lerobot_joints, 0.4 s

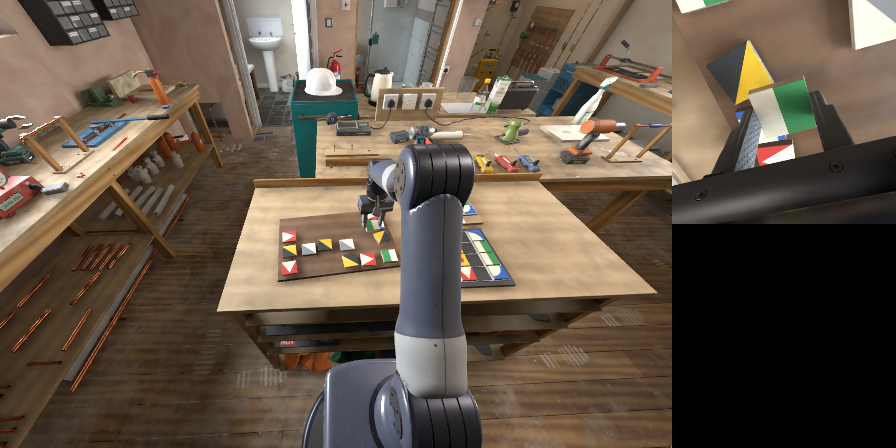R joints -2 48 68 0 62 -7, 602 18 66, 1 1 -100, -15 99 0, 47. Torso joints 508. Base. Camera 22 153 674, 69 -1 -72, -1 -100 0
{"j1.pos": -1.7, "j2.pos": 48.3, "j3.pos": 68.4, "j4.pos": 0.3, "j5.pos": 62.5, "j6.pos": -7.4, "grip.pos": 43, "t1.pos": 507.9, "forward.pos": 0.0, "left.pos": 0.0, "turn_left.pos": 0.0}

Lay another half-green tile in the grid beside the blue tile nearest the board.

{"j1.pos": 8.3, "j2.pos": 43.0, "j3.pos": 77.0, "j4.pos": 0.0, "j5.pos": 59.3, "j6.pos": -14.4, "grip.pos": 37, "t1.pos": 507.9, "forward.pos": -0.2, "left.pos": -0.2, "turn_left.pos": 0.0}
